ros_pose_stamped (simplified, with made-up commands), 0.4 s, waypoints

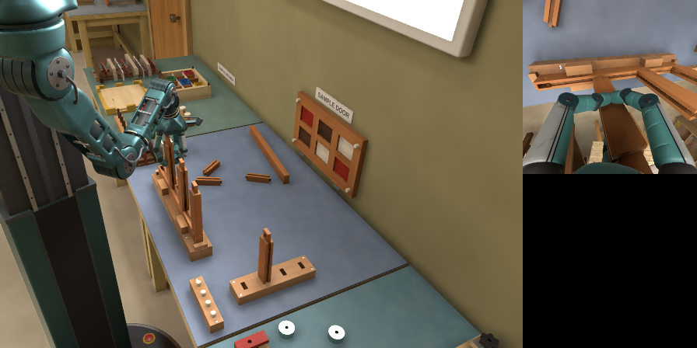R -90 385 179, 23 -17 -96, 62 -73 28, 12, tips 0 -6 145, 7 4 147, -25 14 153. Base. Camera 905 -250 939, -57 60 -57, 70 71 4
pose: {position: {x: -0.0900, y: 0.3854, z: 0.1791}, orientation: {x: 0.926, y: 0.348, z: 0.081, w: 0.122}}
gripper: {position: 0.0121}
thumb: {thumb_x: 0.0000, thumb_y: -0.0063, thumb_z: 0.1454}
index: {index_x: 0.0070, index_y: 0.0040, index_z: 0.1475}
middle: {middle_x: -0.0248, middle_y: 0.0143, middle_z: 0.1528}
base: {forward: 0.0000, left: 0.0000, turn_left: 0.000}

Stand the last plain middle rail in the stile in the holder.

pose: {position: {x: -0.0895, y: 0.3842, z: 0.1627}, orientation: {x: 0.926, y: 0.348, z: 0.082, w: 0.122}}
gripper: {position: 0.0000}
thumb: {thumb_x: 0.0000, thumb_y: 0.0038, thumb_z: 0.1390}
index: {index_x: -0.0145, index_y: -0.0085, index_z: 0.1299}
middle: {middle_x: 0.0128, middle_y: -0.0072, middle_z: 0.1285}
base: {forward: -0.0001, left: 0.0000, turn_left: 0.000}
